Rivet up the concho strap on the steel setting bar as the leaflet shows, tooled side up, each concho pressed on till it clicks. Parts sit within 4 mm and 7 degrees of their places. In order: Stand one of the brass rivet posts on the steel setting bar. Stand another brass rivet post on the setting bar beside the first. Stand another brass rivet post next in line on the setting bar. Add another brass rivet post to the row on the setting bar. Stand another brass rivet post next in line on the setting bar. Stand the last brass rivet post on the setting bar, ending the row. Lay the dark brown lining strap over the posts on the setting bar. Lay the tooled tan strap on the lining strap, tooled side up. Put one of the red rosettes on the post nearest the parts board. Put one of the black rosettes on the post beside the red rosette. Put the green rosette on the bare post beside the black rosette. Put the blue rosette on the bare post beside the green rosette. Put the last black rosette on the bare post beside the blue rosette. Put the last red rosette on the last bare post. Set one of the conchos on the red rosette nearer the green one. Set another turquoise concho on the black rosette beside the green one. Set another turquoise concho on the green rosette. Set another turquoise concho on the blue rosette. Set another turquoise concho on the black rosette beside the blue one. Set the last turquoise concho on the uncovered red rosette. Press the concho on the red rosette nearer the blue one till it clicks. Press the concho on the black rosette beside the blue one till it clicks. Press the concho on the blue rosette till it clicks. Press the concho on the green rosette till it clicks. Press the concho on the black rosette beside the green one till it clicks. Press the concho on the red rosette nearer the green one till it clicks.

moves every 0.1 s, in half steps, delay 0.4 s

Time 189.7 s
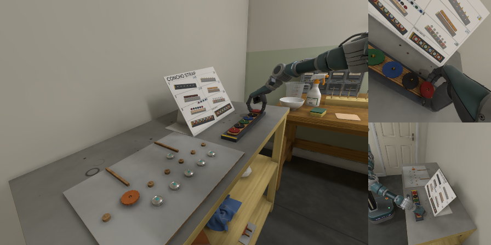C521 R592579472501600500424501565040t516518624i524572625m506572625r490543556l478541551e630509381

Rt500506499i499497499m500497499
Rt501500500i500501500m500499500
Rt501499500m500501500
Rt501499500i500502500m500502500
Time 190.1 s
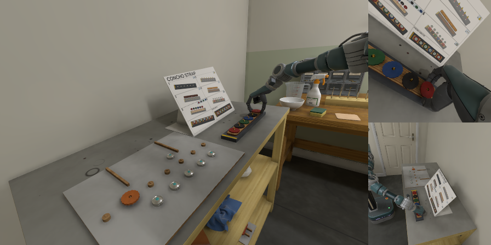C521 R592579472501600500424501565039t514518624i524572625m506572625r490543556l478541551e630509381

Rt500499500i500502500m500503500
Rt500498500i500503500m500503500
Rt500494500i500507500m500509500r500499504l500500502
Rt500496500i500507500m500507500l500499503
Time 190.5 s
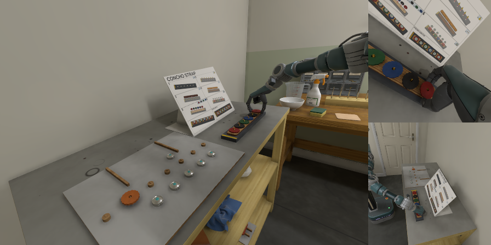C521 R592579472501600500424501565043t515515624i524574625m506573625r490543556l478541551e630509381

Rr500497504l501498506
Rr500499505
R501492496r500499505l500500503
R503480496r500500504l500500502
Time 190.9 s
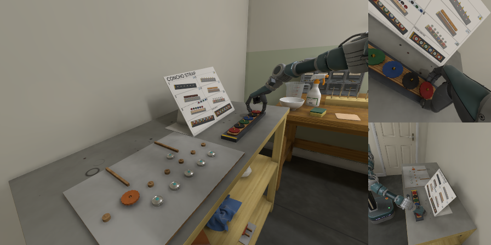C521 R592579472501600500424501565053t515512624i524579625m506580625r490542558l478541552e630509381

R505468493l500500502
R507458491
R507458491r500500501
R505466491
